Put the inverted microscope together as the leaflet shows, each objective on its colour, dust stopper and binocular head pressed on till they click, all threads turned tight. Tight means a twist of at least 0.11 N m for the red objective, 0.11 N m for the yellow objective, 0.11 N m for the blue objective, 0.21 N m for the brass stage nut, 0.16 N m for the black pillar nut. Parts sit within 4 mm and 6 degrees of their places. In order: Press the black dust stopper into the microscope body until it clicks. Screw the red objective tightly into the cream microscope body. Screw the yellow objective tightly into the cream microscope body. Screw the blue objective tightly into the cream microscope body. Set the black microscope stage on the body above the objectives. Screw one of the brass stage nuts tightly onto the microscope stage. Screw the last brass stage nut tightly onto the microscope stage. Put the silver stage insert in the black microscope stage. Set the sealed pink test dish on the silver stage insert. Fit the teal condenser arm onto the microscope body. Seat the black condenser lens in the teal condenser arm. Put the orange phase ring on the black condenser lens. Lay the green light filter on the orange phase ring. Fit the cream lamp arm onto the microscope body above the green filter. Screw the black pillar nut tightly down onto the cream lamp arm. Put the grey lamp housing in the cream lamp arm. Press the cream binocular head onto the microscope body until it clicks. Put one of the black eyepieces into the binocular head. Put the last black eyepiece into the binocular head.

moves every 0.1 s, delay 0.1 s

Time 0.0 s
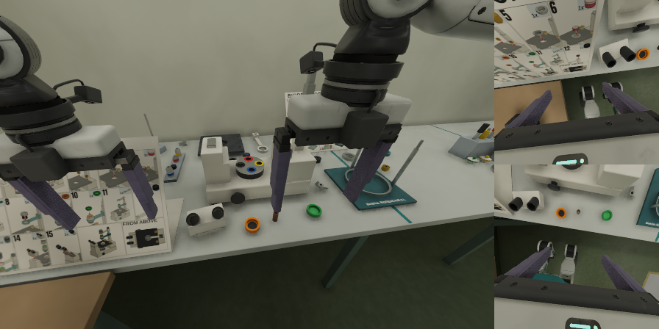C536 R528554297500600500599500516128e600500282 L435565296500600500599500516128e378510249 E491535

hold
R500498500 L500498500
R500494500e500494500 L500494500e500494500
R500488500e500487500 L500488500e500487500
R500483500e500482500 L500483500e500482500
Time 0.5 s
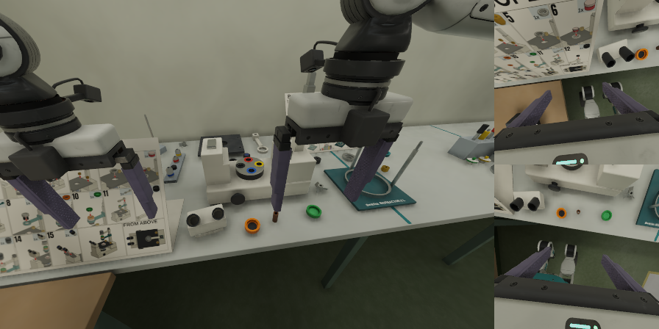C536 R528554297500600500599500516128e600501282 L435565296500600500599500516128e378511248 E491535

R500478500e500480500 L500478500e500480500
R500475500e499478500 L500475500e501478500
R500476500e499478500 L500476500e500478500
R500478500e500479500 L500478500e500479500
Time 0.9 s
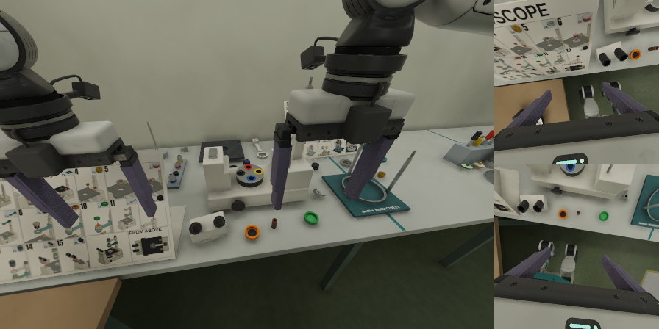C536 R528553297500600500599500516128e600501282 L435564296500600500599500516128e378511249 E491535

R500481500e500480500 L500481500e500480500
R500481500e500480500 L500481500e500480500
R500480500e500480500 L500480500e500480500
R500480500e500480500 L500480500e500480500
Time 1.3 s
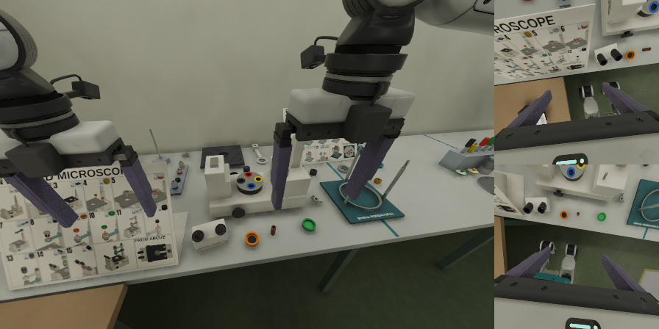C536 R528553297500600500599500516128e600501282 L435564296500600500599500516128e378511249 E491535

R500480500e500480500 L500480500e500480500
R500481500e500480500 L500481500e500480500
R500480500e500480500 L500480500e500480500
R500480500e500480500 L500480500e500480500
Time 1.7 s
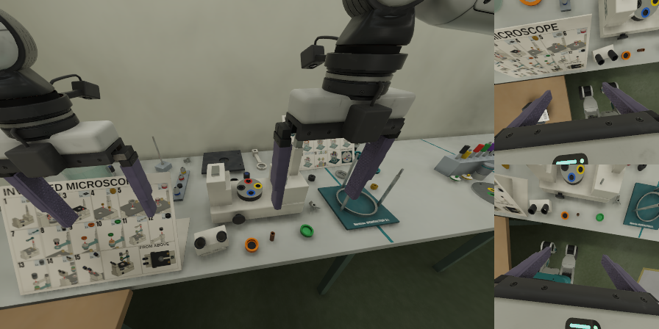C536 R528553297500600500599500516128e600501282 L435564296500600500599500516128e378511249 E491535

R500481500e500480500 L500481500e500481500
R500481500e500481500 L500481500e500481500
R500482500e500481500 L500482500e500481500
R500485500e501482501 L500485500e499482500
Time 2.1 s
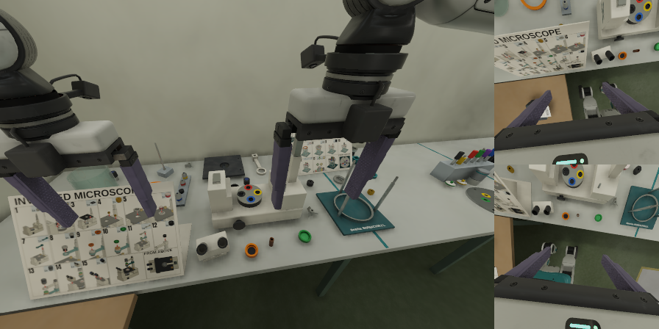C536 R528553297500600500599500516128e600501282 L435563296500600500599500516128e378511249 E491535

R500491500e501487501 L500491500e499487500
R500497500
hold
L500499500
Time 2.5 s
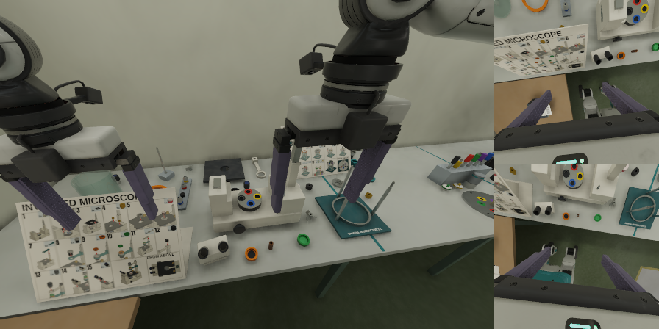C536 R528555297500600500599500516128e600500282 L435566296500600500599500516128e378510249 E491535

hold
R500499500
B501500500
B509500500
B522500500
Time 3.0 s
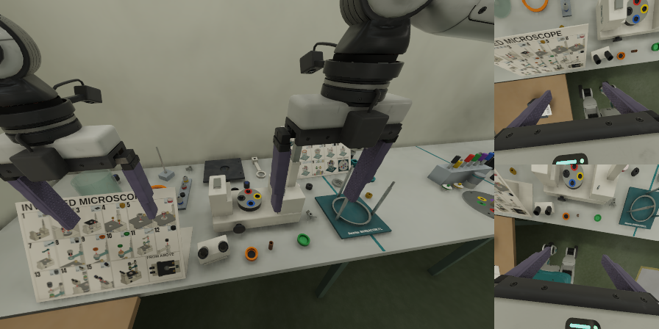C536 R528554297500600500599500516128e600500282 L435565296500600500599500516128e378510249 E491535

B536500501
B547500501
B555500501
B558500500
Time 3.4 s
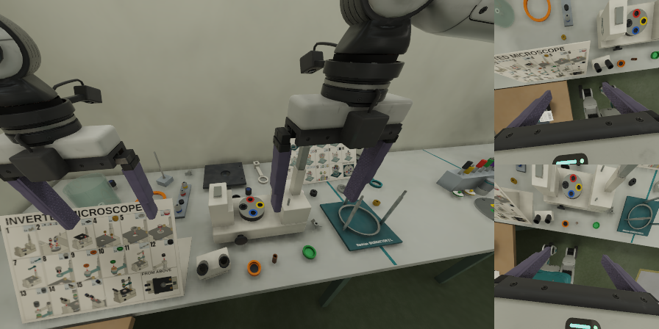C536 R528554297500600500599500516128e600500282 L435565296500600500599500516128e378510249 E491535

B557500500
B553500501
B546500501
B535500501
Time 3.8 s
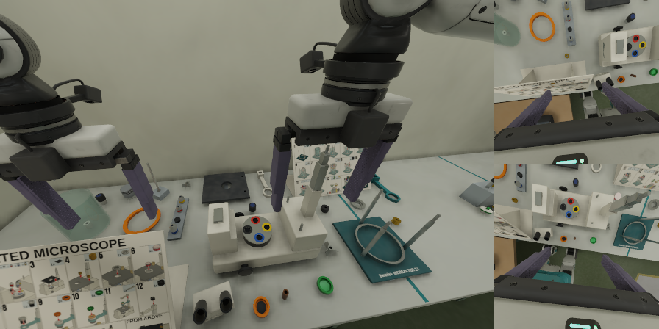C536 R528554297500600500599500516128e600500282 L435565296500600500599500516128e378510248 E491535

B521500500
B507500498
B499500489
B498500474
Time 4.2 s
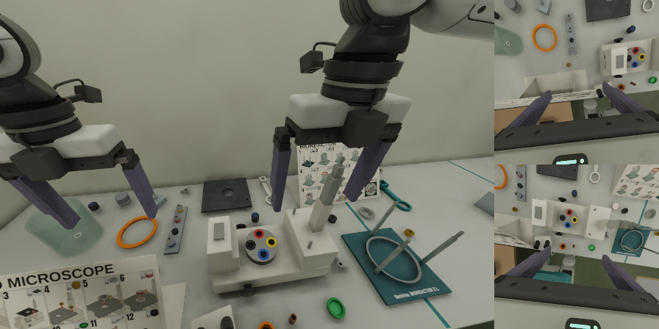C536 R528554297500600499599500516128e600500282 L435565296500600500599500516128e378510248 E491535

R501500500 B499500458
L501500502 B500500445
R501500500 L501500501 B501500438
B501500436
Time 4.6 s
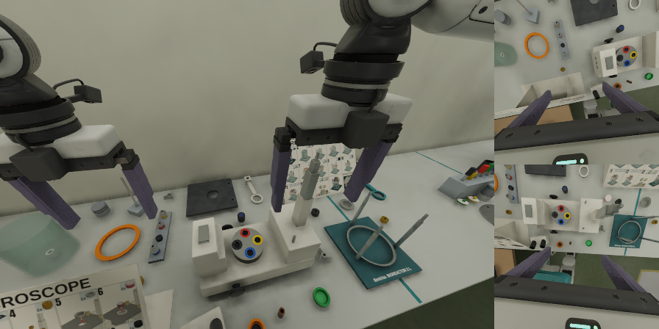C536 R528554297500600500599500516128e602500280 L435565296500600500599500516128e379510252 E491535

B501500440
L500500500 B500500448
B500500461
B500500477
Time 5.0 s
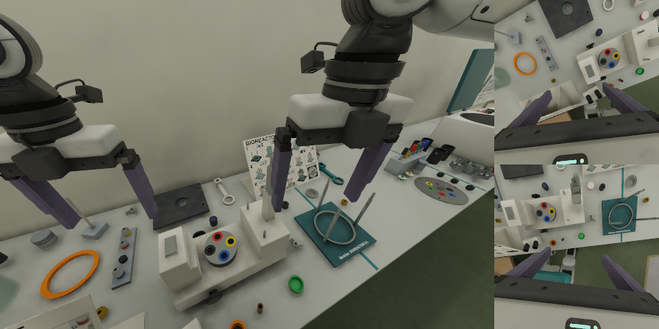C536 R528554297500600500599500516128e600500282 L435565296500600500599500516128e378510249 E491535

hold
R499500501 L498500499
hold
L500500500
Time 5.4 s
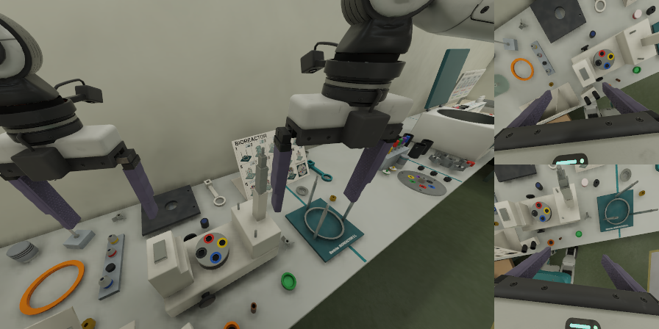C536 R528554297500600500599500516128e600500282 L435565296500600500599500516128e378510249 E491535

R500500500
hold
hold
L494509501500500500496
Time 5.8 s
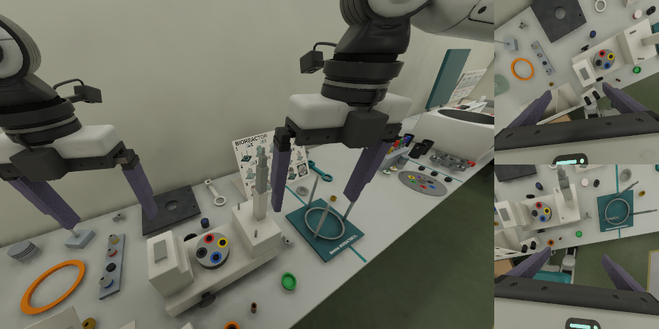C536 R528554297500600500599500516128e600500282 L435565296500600500599500516128e378510249 E491535

L486519503500500500487
L478529506
L473537508500500500478
L471541507
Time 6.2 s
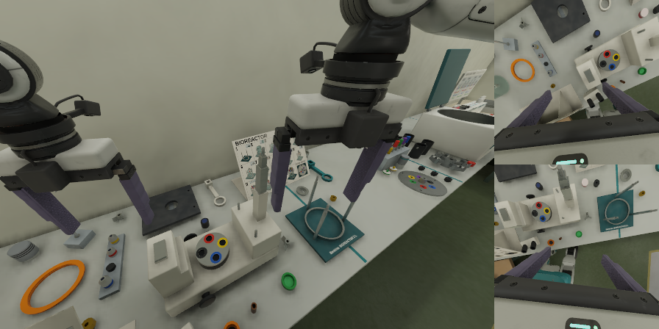C536 R528554297500600500599500516128e600500282 L429573298500600500599500516128e375515247 E491535

L470541508500500500484
L470541508e490516488
L470541508501500500491
L470540508
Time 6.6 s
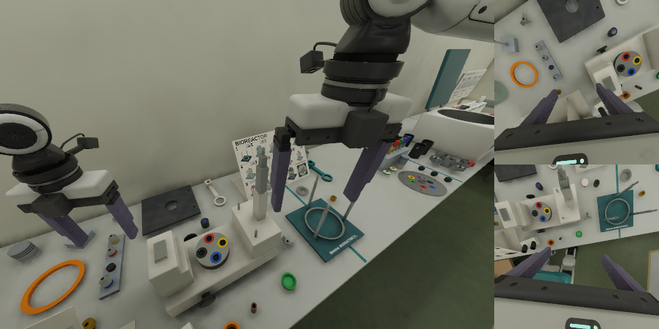C536 R528554297500600500599500516128e600500282 L416592301500600499599500516097e370524242 E491535

L469541508500500501491
L469541508
L470541508501500500491
L470541508
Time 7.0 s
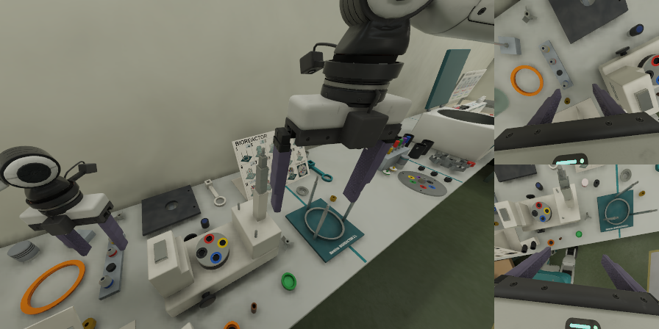C536 R528554297500600500599500516128e600500282 L403610304500600499599500516079e368532239 E491535

L471540508501500500494e500510501
L475538507
L480534505
L488527503
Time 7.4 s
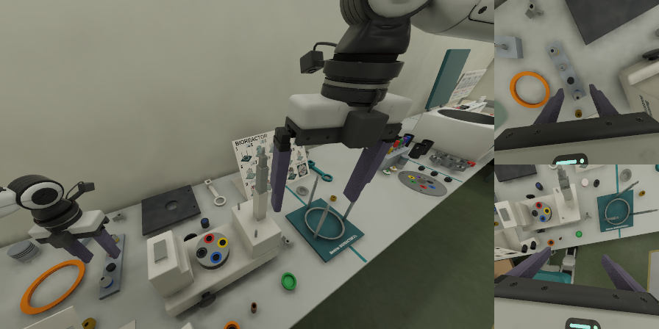C536 R528554297500600500599500516128e600500282 L389630308501600500599499516064e368539240 E491535

L495520502
L499511501
L500503500500500501500
hold
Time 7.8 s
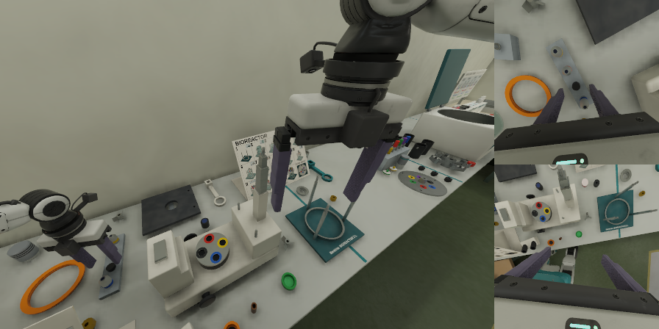C536 R528554297500600500599500516128e600500282 L386637309501600500599499516064e368541242 E491535

hold
hold
L500506500
L499512500500500500497
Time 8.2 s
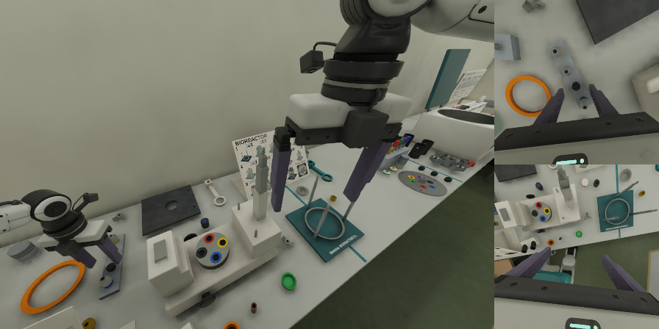C536 R528554297500600500599500516128e600500282 L387637309500600500599500515064e368541242 E491535

L499516500
L500517500
L500515500
L500511500500500500477
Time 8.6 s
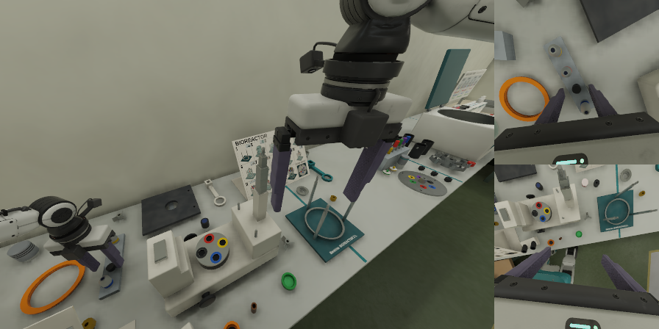C536 R528554297500600500599500516128e600500282 L386645309500600500599500515061e370544244 E491535

L500506500
hold
hold
L500500500500500500475
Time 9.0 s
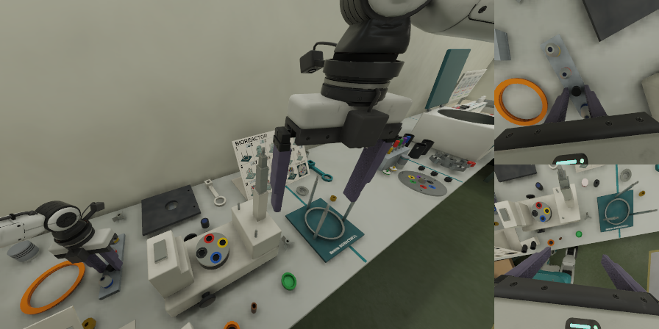C536 R528554297500600500599500516128e600500282 L386647309500600500599500516038e370545244 E491535

hold
hold
hold
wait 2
L500492500e499493499
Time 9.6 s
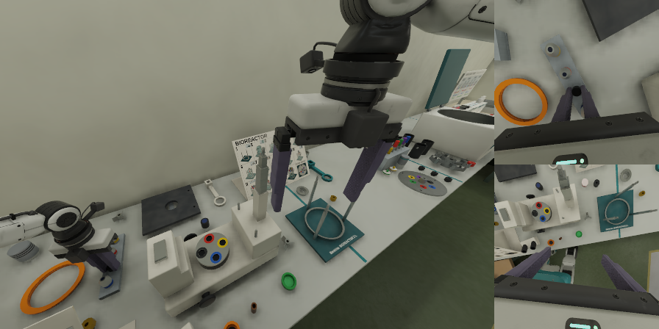C536 R528554297500600500599500516128e600500282 L386647309500600500599500516022e370545244 E491535

L500483500
L503475500
L506470500500501500500
L510461501500502500500
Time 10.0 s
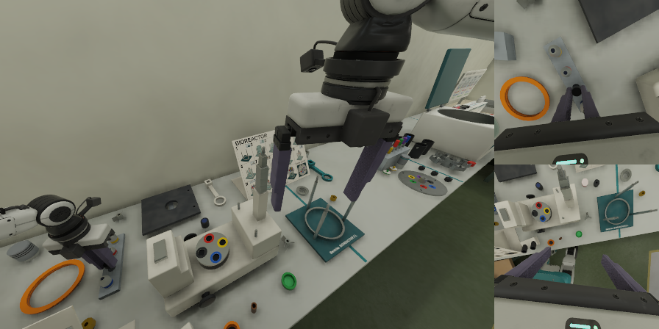C536 R528554297500600500599500516128e600500282 L387638309500600500599500515022e368540242 E491535

L513454500500502500500
L515451500499502500500e499482496
L515451501499503500500e501482500
L515452500499503500500e501483499
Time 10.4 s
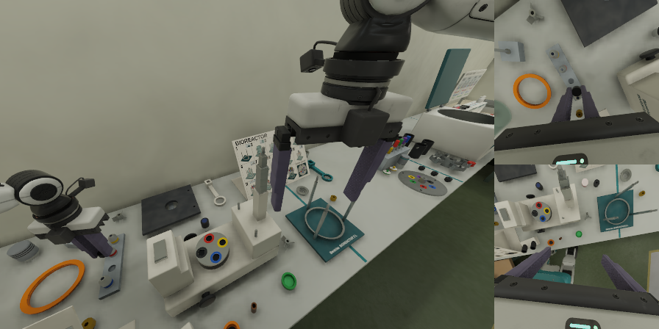C536 R528554297500600500599500516128e600500282 L392621309500600501599500513022e368535240 E491535

L515452500500503500500e502483500
L515451501
L516452501499502499500
L521455501499503499500
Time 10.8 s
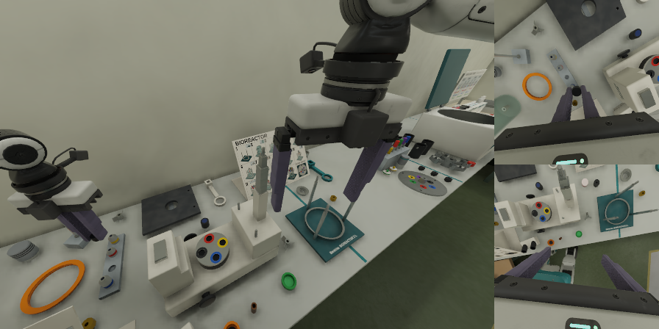C536 R528554297500600500599500516128e600500282 L399599309499600501600500509022e368527240 E491535

L527459501500503500500
L535466501500503500500
L542475501499504500500e515483520
L547486501499503500500e518484523
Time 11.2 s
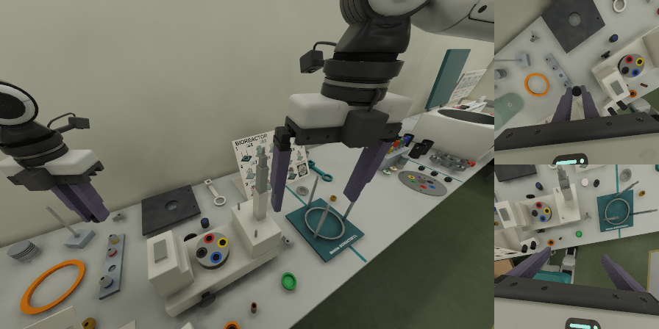C536 R528554297500600500599500516128e600500282 L411580309500600501600500504022e372521245 E491535

L550495502500503500500e519488523
L550504502500503499500e520493524
L548512501500503499500
L545522501500503499500
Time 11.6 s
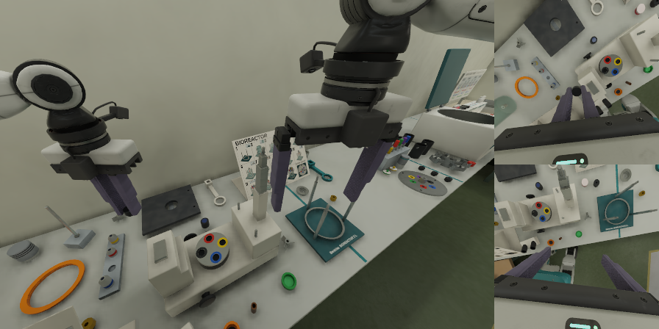C536 R528554297500600500599500516128e600500282 L432577310499600500600501499022e381515256 E491535

L541530502501503499500
L534537501501503499500
L528541501500503500500e516512519
L525544501500502500500e516514518
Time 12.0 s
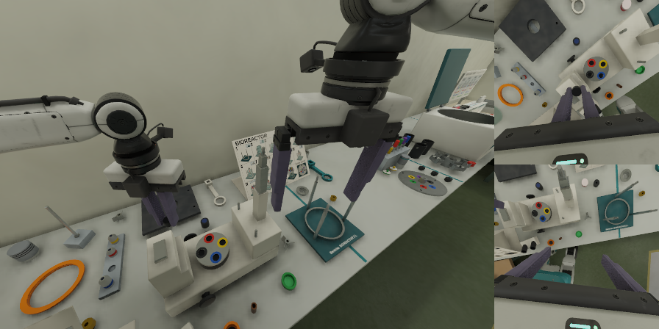C536 R528554297500600500599500516128e600500282 L452592310500600500600500494022e392519269 E491535

L523544501501502499500e516518517
L520541501501502499500
L515536501500502499500
L509529500500501500500
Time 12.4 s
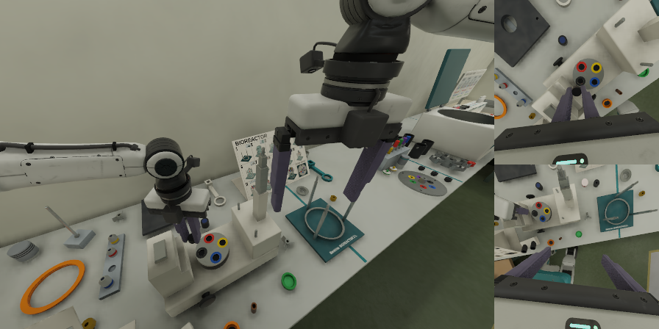C536 R528554297500600500599500516128e600500282 L462611311500600500600500491022e399528276 E491535

L504520500
L501510500
hold
hold
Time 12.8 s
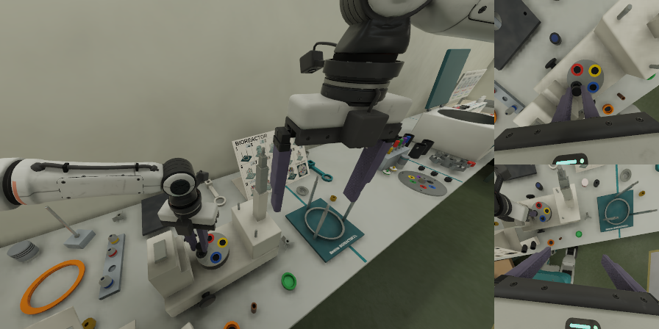C536 R528554297500600500599500516128e600500282 L464619311500600500599500490022e400531277 E491535

L500500500
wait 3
L500501500
L500503500
L500504500
L499504500
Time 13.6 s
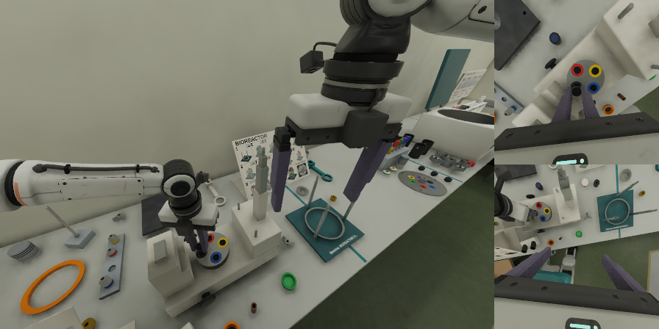C536 R528554297500600500599500516128e600500282 L464620311500600500599500490022e400531277 E491535

L499505500
L500505501
L500504501
L500504500
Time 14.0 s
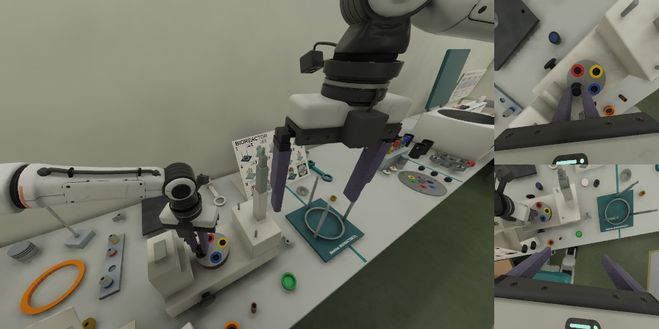C536 R528554297500600500599500516128e600500282 L464622311500600500600500490022e400533277 E491535

L500505500
L500505500
L500504500
L500504500
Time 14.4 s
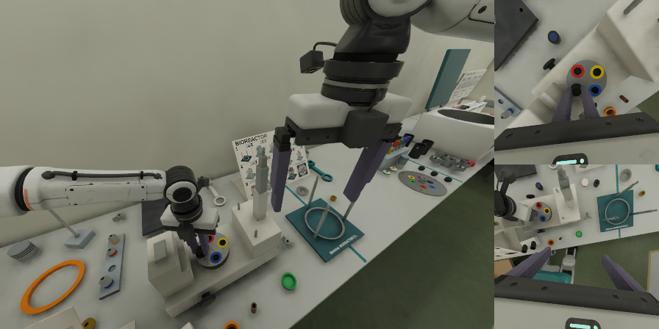C536 R528554297500600500599500516128e600500282 L463624311500600500599500490022e400534277 E491535

L500505500
L500505500
L500503500
hold
hold
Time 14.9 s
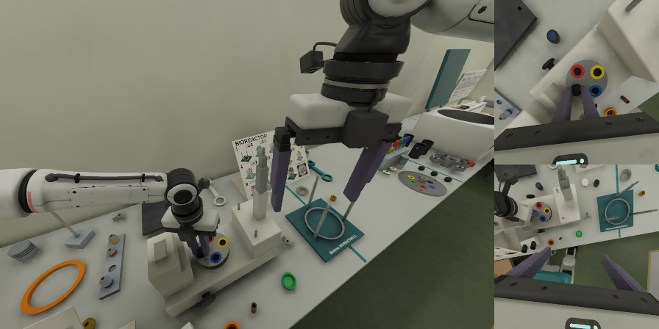C536 R528554297500600500599500516128e600500282 L464625311500600500599500490022e400535278 E491535

L499505500
L499508500
L499511500
L499513501
L500516501
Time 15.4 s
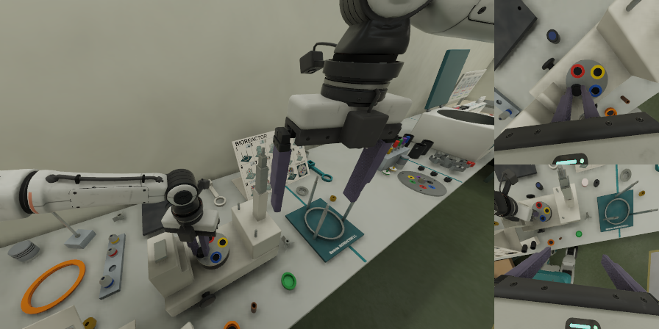C535 R528554297500600500599500516128e600500283 L463626311500600500599500490022e400535278 E491535

L500518501
L500519501
L500520501
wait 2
L500506501
